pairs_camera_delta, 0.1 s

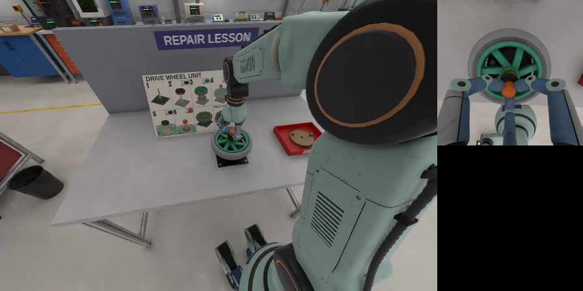R 58 -48 603, 1 66 75, 96 20 -18, 18, tips 0 -19 131, 14 7 131, -14 7 132. Base. Camera 556, 0 -66 -75

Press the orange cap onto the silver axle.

position x=+0 y=+3 z=+4 grip=-15 thumb thumb_x=+0 thumb_y=+12 thumb_z=-7 index index_x=-18 index_y=-10 index_z=-14 middle middle_x=+18 middle_y=-11 middle_z=-15
